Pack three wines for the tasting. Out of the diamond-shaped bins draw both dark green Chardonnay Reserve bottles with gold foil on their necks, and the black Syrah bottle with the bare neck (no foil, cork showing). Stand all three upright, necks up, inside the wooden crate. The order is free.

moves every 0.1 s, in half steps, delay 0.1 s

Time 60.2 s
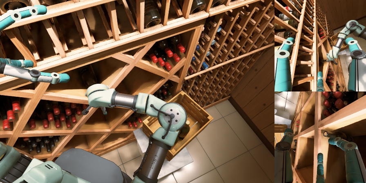C558 R445698369478585548466447578087t500414646i529517646m470517647e524645318 L447572323556557560565514425142t500582647i571459647m429459647e369591300

hold
hold
hold
hold
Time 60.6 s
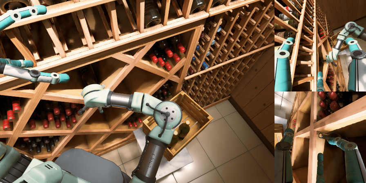C558 R443698369477584550465445576087t500414646i529517646m470517647e523645319 L447572323556557560565514425142t500582647i571459647m429459647e369591300

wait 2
R503498497
hold
R504498495
hold
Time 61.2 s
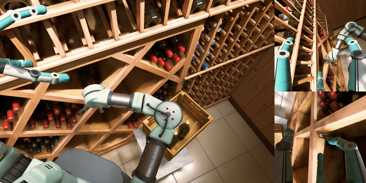C558 R443698369477584550465445576087t500414646i529517646m470517647e523646319 L447572323556557560565514425142t500582647i571459647m429459647e369591300

hold
hold
R493510515
R484524533
R474540554
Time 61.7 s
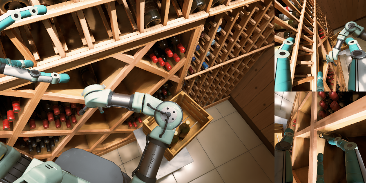C558 R443699371477584550465445576087t500414646i529517646m470517647e522648320 L447572323556557560565514425142t500582647i571459647m429459647e369591300

R469548567
R469554567
R472556560
R480552541
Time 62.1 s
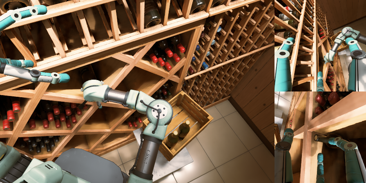C558 R437708383477584549465446577087t500414646i529517646m470517647e514657326 L447572323556557560565514425142t500582647i571459647m429459647e370591300

R488548524
R494538511
R499532504500500500500
R500518500
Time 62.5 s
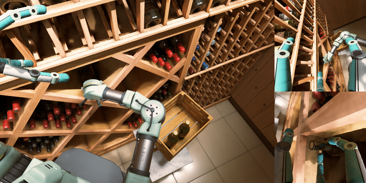C558 R435717388478584549465446576087t500414646i529517646m470517647e511664328 L447572323556557560565514425142t500582647i571459647m429459647e369591300

hold
hold
hold
Ri492495500m508495500
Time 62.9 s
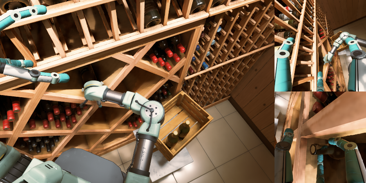C558 R435719388478584549465446577087t500414646i529517646m470517647e511664328 L447572323556557560565514425142t500582647i571459647m429459647e369591300

Ri493496502m506496502
Ri488493497m512493497
Ri487493496m513493496
Ri487493495m513493495
